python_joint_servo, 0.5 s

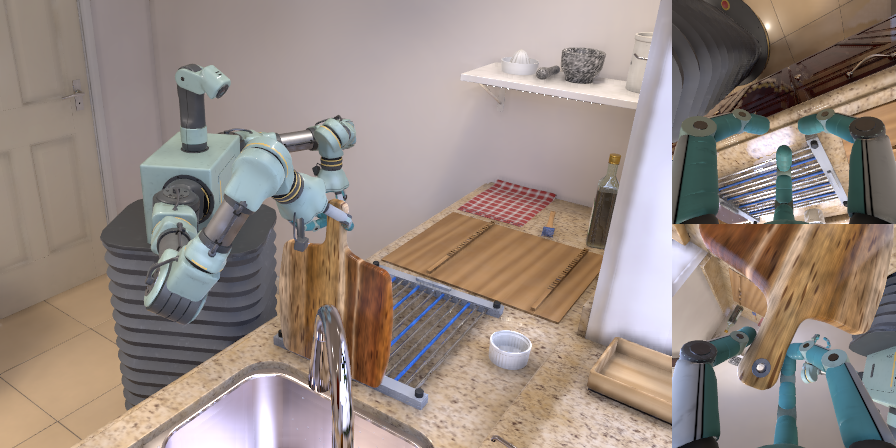R joints 84 73 -27 90 -107 133 18, 407 -396 629, 37 67 -64, -87 49 0, 25, tips 0 -43 148, 7 8 145, -4 8 143. L joints 89 41 -70 134 -125 129 113, 354 154 380, 3 -3 -100, 43 90 -2, 34, tips 0 25 133, 22 -13 133, -21 -12 132. Torso joints 371. Base. Camera 533 -1488 1128, -9 90 -42, 99 11 2
right.servo_j([1.474, 1.273, -0.469, 1.577, -1.865, 2.321, 0.308])
right.gripper.move(0.025)
right.move_thumb(0.000, -0.043, 0.148)
right.move_index(0.007, 0.008, 0.145)
right.move_middle(-0.004, 0.008, 0.143)
left.servo_j([1.554, 0.708, -1.215, 2.340, -2.183, 2.252, 1.971])
left.gripper.move(0.034)
left.move_thumb(0.000, 0.025, 0.133)
left.move_index(0.022, -0.013, 0.133)
left.move_middle(-0.021, -0.012, 0.132)
torso.move(0.371)
base.move(0.000, 0.000, 0.000)

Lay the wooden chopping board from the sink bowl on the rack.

right.servo_j([1.388, 1.115, -0.405, 1.730, -1.870, 2.156, 0.571])
right.gripper.move(0.010)
right.move_thumb(0.000, -0.013, 0.138)
right.move_index(-0.009, -0.007, 0.131)
right.move_middle(0.010, -0.009, 0.131)
left.servo_j([1.553, 0.707, -1.213, 2.342, -2.182, 2.252, 1.974])
left.move_middle(-0.022, -0.013, 0.132)
